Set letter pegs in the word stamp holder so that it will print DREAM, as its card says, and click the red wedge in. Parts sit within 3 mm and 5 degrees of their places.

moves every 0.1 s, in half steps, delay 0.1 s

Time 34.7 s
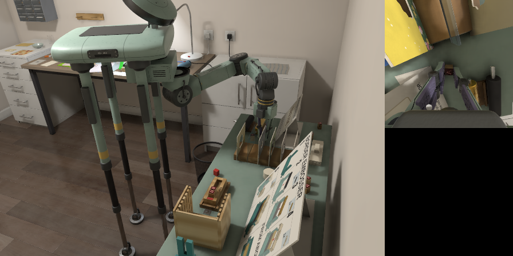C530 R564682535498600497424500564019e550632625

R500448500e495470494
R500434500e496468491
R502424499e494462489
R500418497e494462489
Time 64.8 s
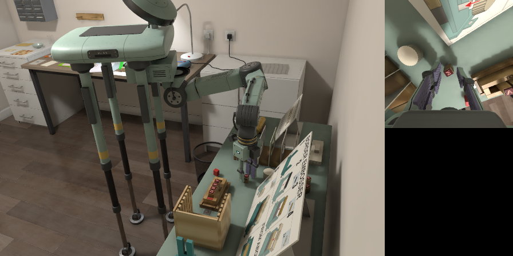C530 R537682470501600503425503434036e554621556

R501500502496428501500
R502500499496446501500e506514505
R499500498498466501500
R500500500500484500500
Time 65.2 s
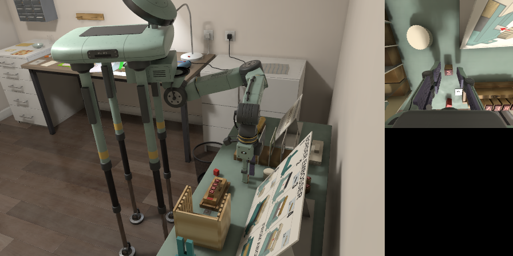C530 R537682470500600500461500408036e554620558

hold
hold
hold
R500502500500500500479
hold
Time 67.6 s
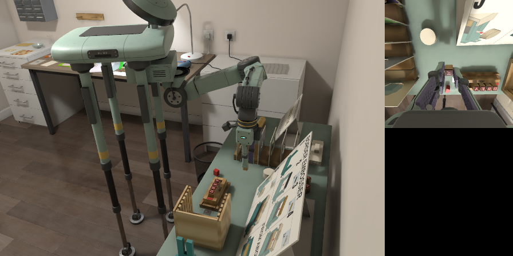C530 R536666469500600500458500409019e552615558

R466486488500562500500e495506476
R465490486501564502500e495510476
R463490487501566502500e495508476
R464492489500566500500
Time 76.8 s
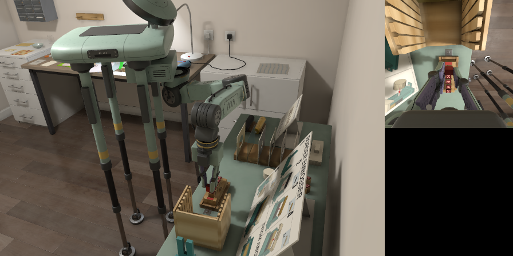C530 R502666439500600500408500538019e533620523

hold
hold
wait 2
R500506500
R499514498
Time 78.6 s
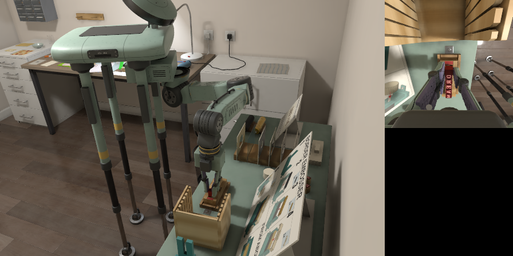C530 R504673443500600500408500538019e538624526

R500504500
R500508500
R502512499
R502512499
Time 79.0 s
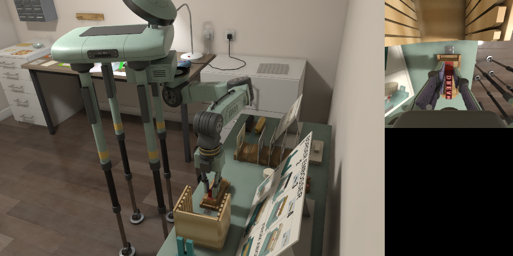C530 R504674443500600500408500538019e538624526

R500512500
R500510500
hold
hold
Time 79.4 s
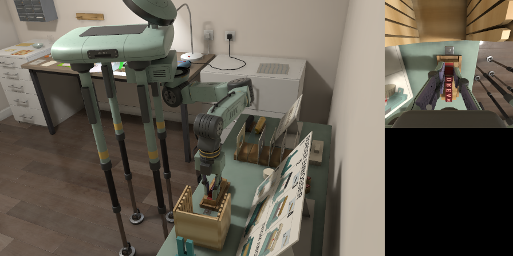C530 R504676443500600500408500538019e538625526

hold
R500502500500500500510
R500502500500500500508
hold
hold
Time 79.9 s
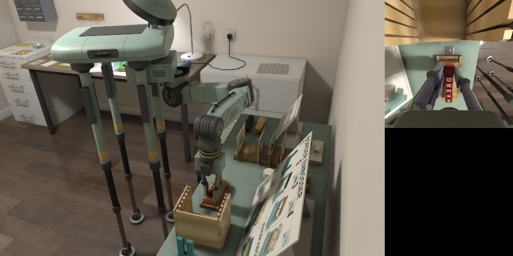C530 R504676443500600500408500538026e538626526

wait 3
R500490500
R502482499
R505476496
R509478496e494484499
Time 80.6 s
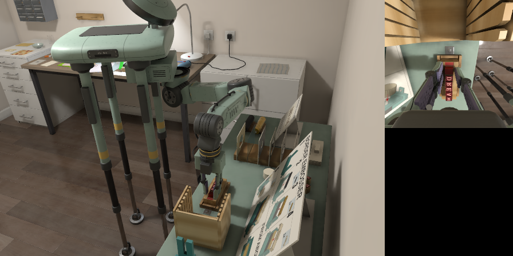C530 R504674443500600500408500538027e538625526

R517488493
R523502491
R517514493
R508516497
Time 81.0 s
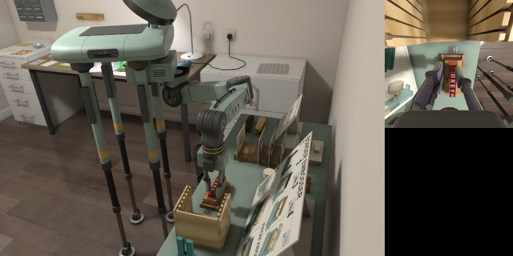C530 R507672441500600500408500538027e537624526

R500514500
R500510500
hold
hold
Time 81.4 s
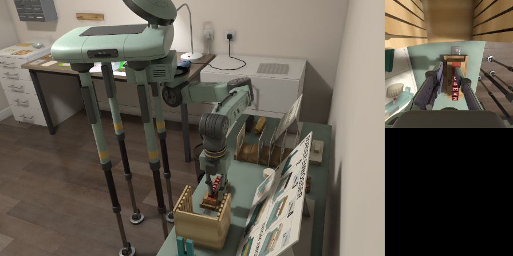C530 R508674441500600500408500538027e538625525

hold
R500508500
R500510500
R502514499
R502518499
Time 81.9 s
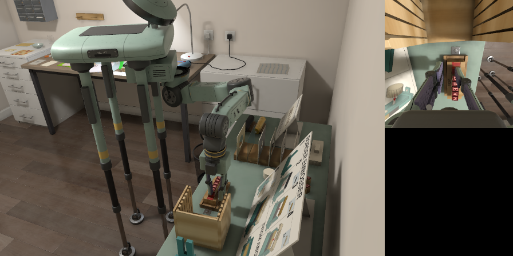C530 R508674441500600500408500538027e538625525

R502520499
R502520499
hold
hold
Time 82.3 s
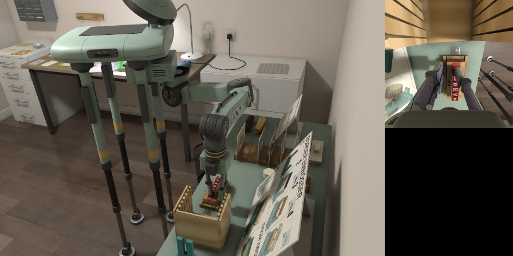C530 R508675441499600500408499538027e538626525

hold
R502516499
R502512499
R502508499
R502504499
hold
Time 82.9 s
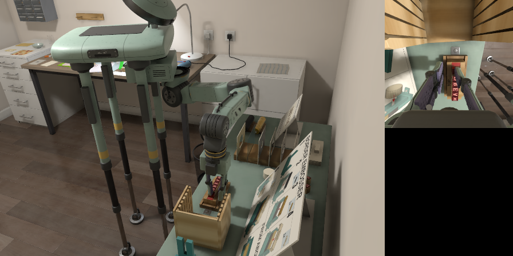C530 R508675441499600500408499538027e538626525

hold
hold
R502490499500500500533
R500474500499500498500e495480504
R499448508489500498500e507466522
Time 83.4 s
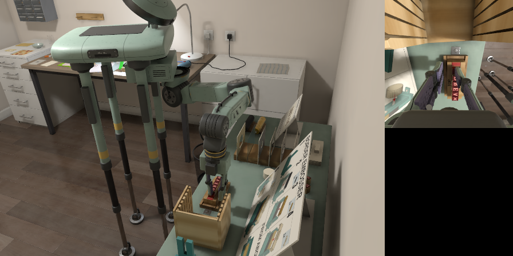C530 R508674441500600500408500538027e538625525

R496430518478500497500e523462548
R495416531465500496500e540460575
R492414536456500495500e547474584
R493432530464500495500e542500566
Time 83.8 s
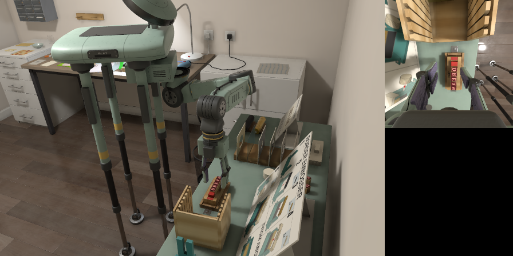C530 R507661444502599486408507538056e542618534

R495456521476500498500e527512540
R498482507490500500500
hold
hold
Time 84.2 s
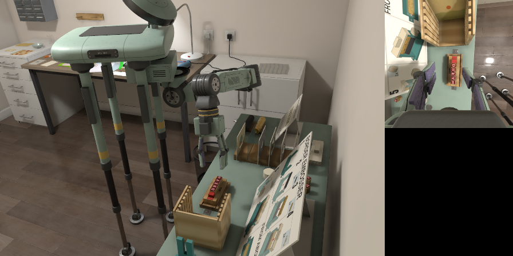C530 R506651449504594467408517535060e548618544

hold
hold
hold
R500500500
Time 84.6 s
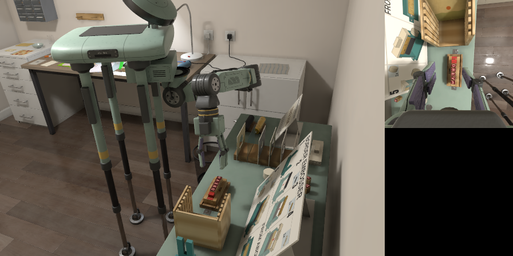C530 R506651449504594467408517536060e548618544

hold
hold
hold
hold
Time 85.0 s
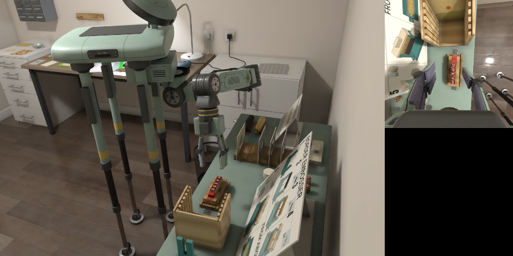C530 R506651449504594467408517536060e547618544

hold
hold
hold
hold
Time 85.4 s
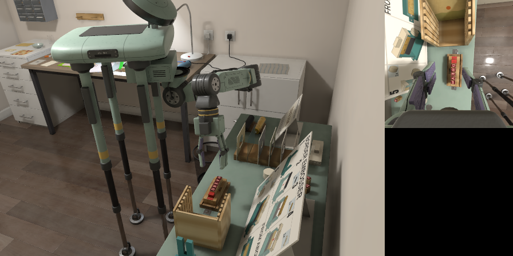C530 R506651449504594467408517536060e547618544

done
